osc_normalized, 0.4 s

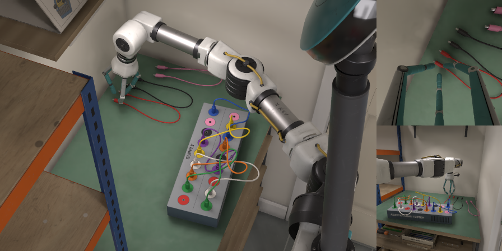R 792 -463 49, 23 -1 -97, -97 4 -23, 26, tips 0 -20 200, 17 10 199, -16 10 200. Base. Camera 89 587 1486, 24 -56 -79, -92 -39 -1

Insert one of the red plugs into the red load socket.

[0.007, -0.002, -0.161, 0.001, 0.002, 0.055, 0.70, 0.000, 0.000, 0.000, 0.000, 0.000, 0.000, 0.000, 0.000, 0.000, 0.000, 0.000, 0.000]
